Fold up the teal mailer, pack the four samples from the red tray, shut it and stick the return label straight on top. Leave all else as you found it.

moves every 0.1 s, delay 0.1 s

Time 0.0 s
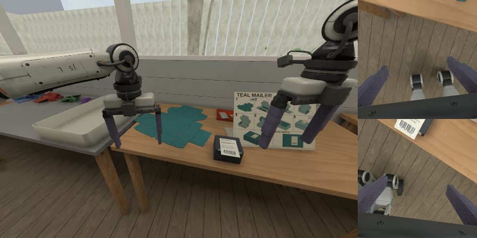C529 R571553313500600500599500515128e615493252 L463567328500600500599500515128e409511276 E491529

hold
R500498500 L500498500
R500492500e500492500 L500492500e500492500
R500484500e500484500 L500484500e500484500
R500478500e500479500 L500478500e500479500
R500474500e499477500 L500474500e501477500
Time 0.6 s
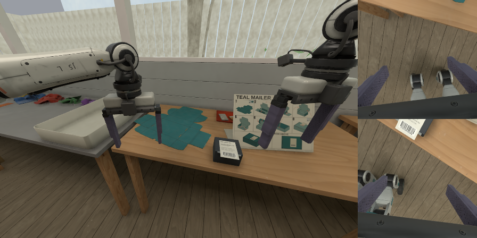C529 R571552313500600500599500515128e615493252 L463567328500600500599500516128e410510276 E491529

R500475500e499477500 L500475500e501477500
R500477500e499478500 L500478500e500478500
R500480500e500479500 L500480500e500479500
R500480500e500479500 L500480500e500479500
R500481500e500480500 L500481500e500480500
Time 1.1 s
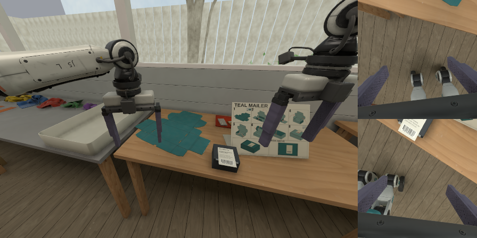C529 R571551313500600500599500515128e615494252 L463566328500600500599500515128e410511276 E491529

R500481500e500481500 L500481500e500481500
R500481500e500481500 L500481500e500481500
R500484500e501482500 L500484500e499482500
R500491500e502486501 L500491500e498487501
hold
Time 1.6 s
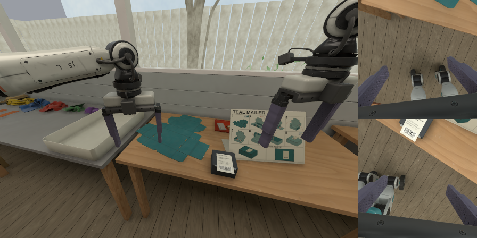C529 R571553313500600500599500515128e615493252 L463567329500600500599500515128e409511276 E491529

hold
hold
hold
hold
E500508
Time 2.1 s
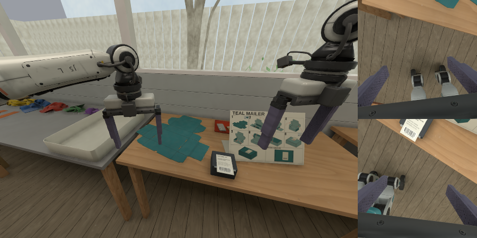C529 R571553313500600500599500515128e615493252 L463568329500600500599500515128e409511276 E491529

E501531
E502560
E503580
E503579
E502557
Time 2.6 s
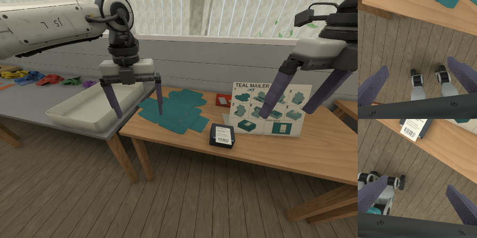C546 R572546315500600500599500514128e615486255 L464561332500600500599500514128e410504281 E492546

hold
hold
hold
hold
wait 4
R502501499500501501500
